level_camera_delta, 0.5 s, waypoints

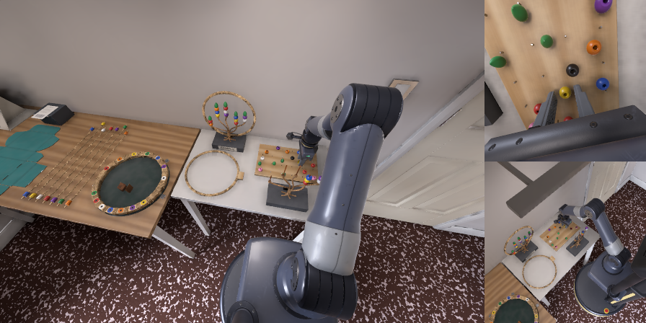R 286 680 504, 0 100 0, 12 0 99, 32. Base. Camera 714, 0 81 59, 100 0 0

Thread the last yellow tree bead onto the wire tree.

R500508500500499500477 B500500500
